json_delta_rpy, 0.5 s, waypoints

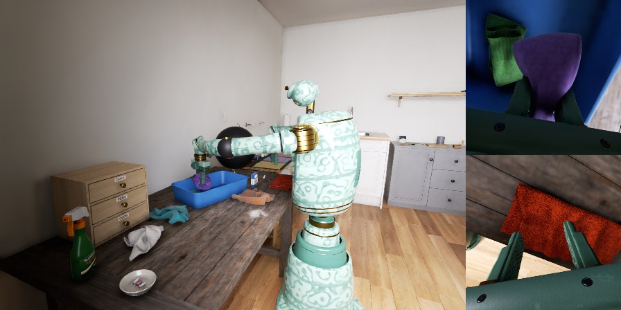R 349 -314 163, -1 -1 -100, 63 -78 0, 50. L 632 148 122, 2 -2 -100, -95 32 -3, 24. Base. Camera -102 1308 539, 41 -89 -19, -91 -42 0

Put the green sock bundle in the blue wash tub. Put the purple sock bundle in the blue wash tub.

{"right": {"position": {"x": 0.2, "y": 0.0, "z": -0.2}}, "left": {"position": {"x": -3.4, "y": -0.3, "z": -61.2}, "rotation": {"roll": 0.0, "pitch": -0.4, "yaw": 0.1}}, "base": {"forward": 0.0, "left": -0.1, "turn_left": 0.0}}
